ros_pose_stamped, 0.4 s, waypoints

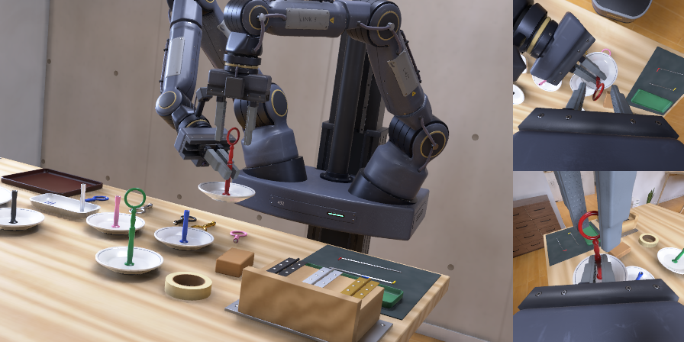R 536 -74 934, 47 80 -38, 86 -50 1, 9. L 535 -75 1003, 1 0 -100, -16 99 0, 45. Camera 1753 424 1223, -92 -34 -21, -36 92 12
right_pose: {position: {x: 0.5365, y: -0.0742, z: 0.9344}, orientation: {x: -0.718, y: -0.416, z: -0.485, w: 0.276}}
right_gripper: {position: 0.0090}
left_pose: {position: {x: 0.5350, y: -0.0748, z: 1.0030}, orientation: {x: -0.078, y: 0.997, z: 0.001, w: 0.003}}
left_gripper: {position: 0.0448}

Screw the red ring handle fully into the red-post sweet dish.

right_pose: {position: {x: 0.5364, y: -0.0743, z: 0.9347}, orientation: {x: -0.718, y: -0.416, z: -0.485, w: 0.276}}
right_gripper: {position: 0.0001}
left_pose: {position: {x: 0.5345, y: -0.0747, z: 1.0032}, orientation: {x: -0.518, y: 0.855, z: 0.001, w: 0.001}}
